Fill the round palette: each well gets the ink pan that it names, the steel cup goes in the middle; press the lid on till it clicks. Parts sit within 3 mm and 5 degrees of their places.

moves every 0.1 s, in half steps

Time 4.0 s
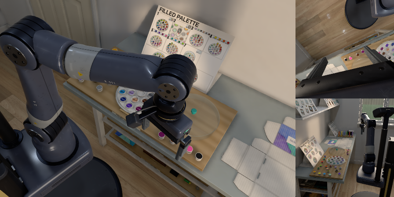C550 R518634326500600500429500571110e437582358

B505454535
B505459531
B505463528
B504467525
B503471522
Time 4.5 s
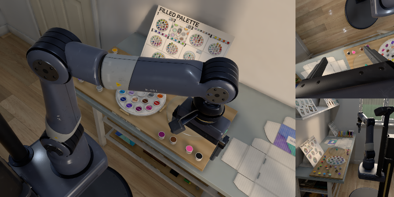C550 R538634325500600500422500562110e454582347

B502476518
B502480515
B502484512
B501489508
B501493505
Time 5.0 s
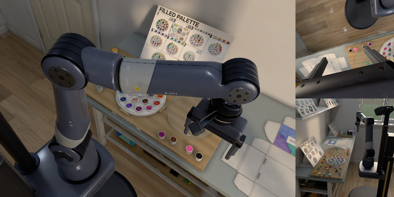C550 R546634325500600500419500559110e463582343

hold
hold
hold
hold
R486508517500500500460
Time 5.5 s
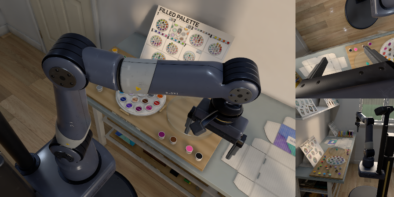C550 R546634326500600500419500559110e463582343

R470518538500500500460
R456526557500500500460
R446534569500500500460
R439538577500500500460
R439538577500500500463
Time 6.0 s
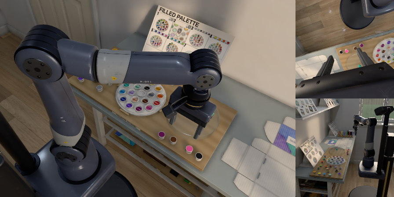C550 R532643344500600499419500559065e449580347

R438538578
R438538578
R438538578
R439538577
R438540578
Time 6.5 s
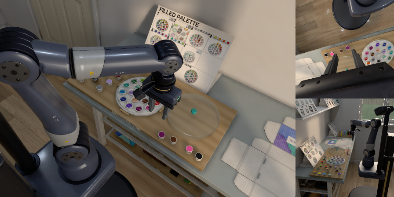C550 R514654365500600499419501559041e435581344

R439540580
R441538578
R441538578
R439538580
R441538578
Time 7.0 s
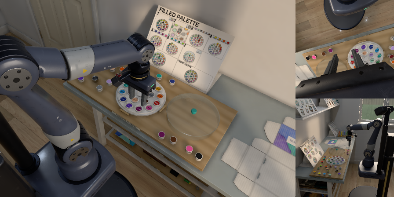C550 R497665387501600499419501559041e433581338

R439538580
R439538580
R439538580
R439540580
R441540581
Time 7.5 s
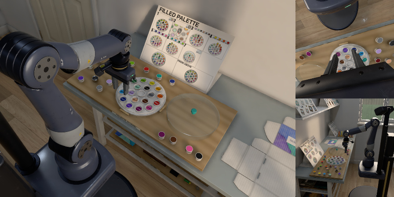C550 R480676409501600499419501558041e442580341

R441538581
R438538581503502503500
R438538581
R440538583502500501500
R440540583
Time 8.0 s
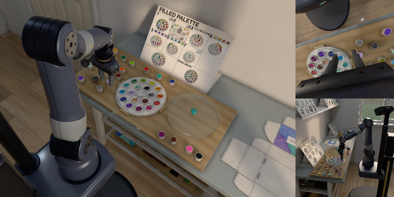C550 R463686431500600499419501559041e448581359

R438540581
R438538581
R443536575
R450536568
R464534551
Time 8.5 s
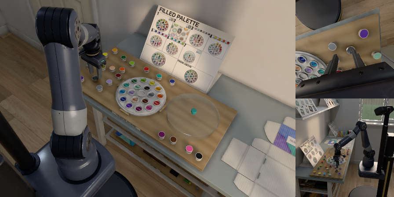C550 R449696449500600499419501559041e446587381

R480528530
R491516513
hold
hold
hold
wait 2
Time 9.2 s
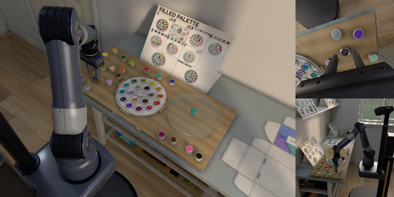C550 R446700453500600500419500559041e445589386

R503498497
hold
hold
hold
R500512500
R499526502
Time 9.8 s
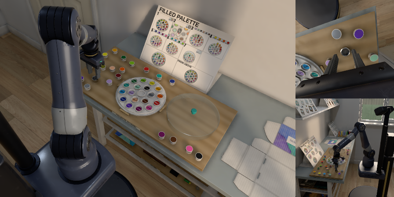C550 R446701453500600500419500559041e445589387

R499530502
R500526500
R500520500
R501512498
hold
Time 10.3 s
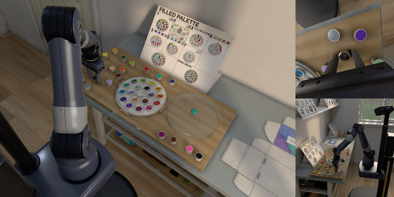C550 R446708454500600500419500559041e445592391

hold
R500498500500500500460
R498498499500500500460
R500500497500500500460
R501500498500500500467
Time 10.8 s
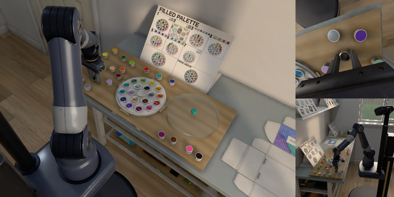C550 R445708454500600500419500559031e445592391

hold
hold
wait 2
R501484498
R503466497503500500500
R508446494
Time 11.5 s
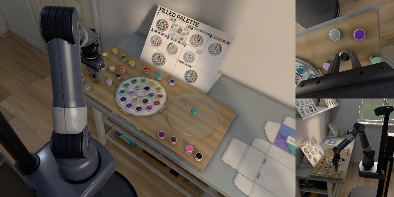C550 R446703453500600501419500559031e445590389

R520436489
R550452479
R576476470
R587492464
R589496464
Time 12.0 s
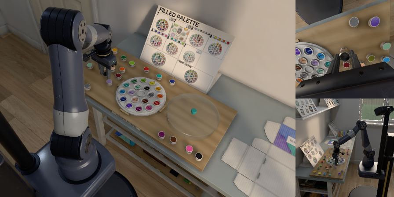C550 R463694447499600501419499559031e450586379

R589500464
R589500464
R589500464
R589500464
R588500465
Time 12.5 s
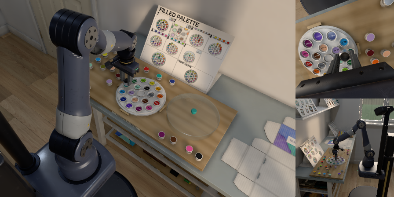C550 R487695437499600501419499559031e458585375

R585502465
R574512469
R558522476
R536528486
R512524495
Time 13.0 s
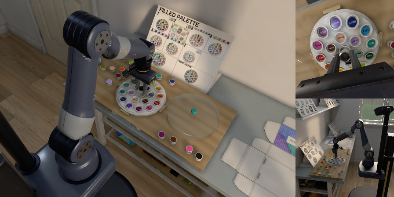C550 R503700431500600500419499559031e465587376

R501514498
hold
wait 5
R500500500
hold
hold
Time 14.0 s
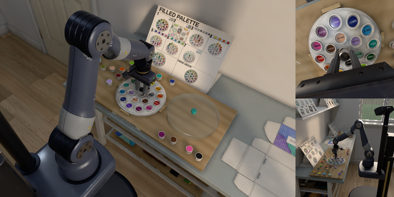C550 R503701431500600500419500559031e466588377

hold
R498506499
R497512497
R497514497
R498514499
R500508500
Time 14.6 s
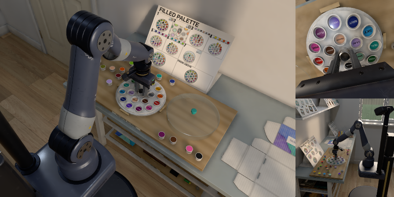C550 R502704431500600500419500559031e467588378

hold
hold
hold
R500500497500500500510
R500500497500500500506
hold
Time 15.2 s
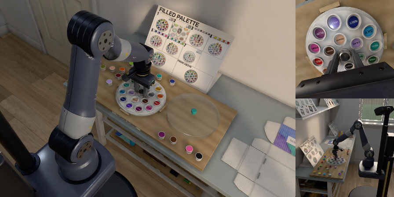C550 R502704431500600500419500559037e467589378

hold
R497492500
R496476502
R479468509500494500500
R455470519500482500500
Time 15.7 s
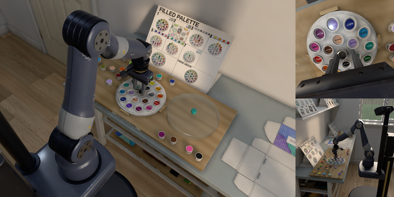C550 R500700432500600500418500557037e465587377

R433478529500474500500
R416488536500472500500
R409498538500472500500
R411500539502472501500
R412502538500470503500
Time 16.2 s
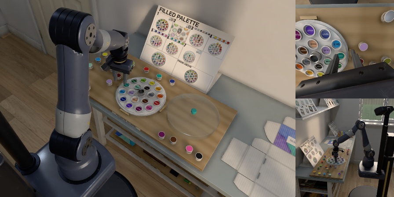C550 R476698443500600500405500532037e456586378

R417504535499472502500
R434510528500478500500
R462520517502490501500
R482520508
R493510502
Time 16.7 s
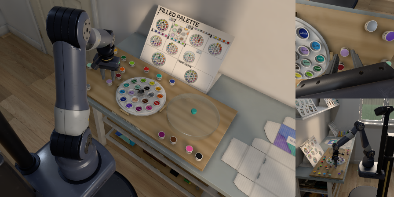C550 R463701449500600500402500519037e452588384

hold
hold
hold
hold
R501516498
R503532500
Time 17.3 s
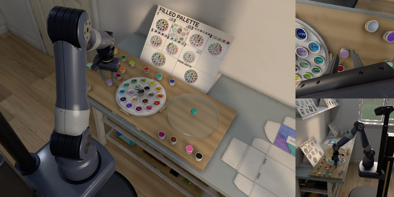C550 R463704449500600500402500519037e452589385

R503530500
R501518498
hold
R500500497
R500498497500500500463
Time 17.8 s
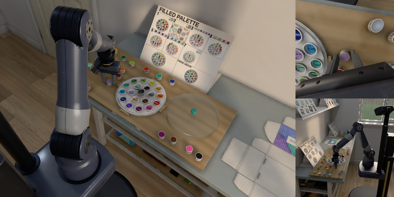C550 R463708449500600500402500519037e453590388

hold
hold
R501500498
hold
hold
R501484498
